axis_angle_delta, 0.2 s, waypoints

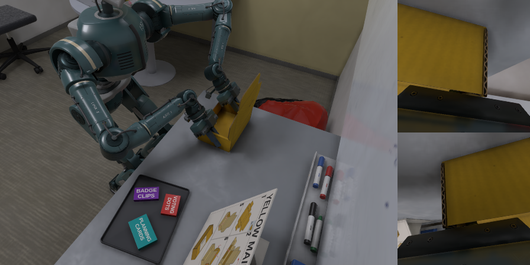R 540 -76 779, 69 -2 -72, 3 100 -1, 9. L 547 134 777, 68 0 -73, 1 100 1, 9. Base. Camera 773 -712 1531, -31 62 -72, 88 47 3

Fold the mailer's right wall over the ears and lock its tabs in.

right position: -1.0 -0.7 -0.5; rotation: -0.76 -0.29 0.58 0.9; gripper: 2.6
left position: -1.3 -0.6 -0.7; rotation: 0.29 -0.76 0.58 1.7; gripper: 2.6
base: 0.0 0.0 0.0
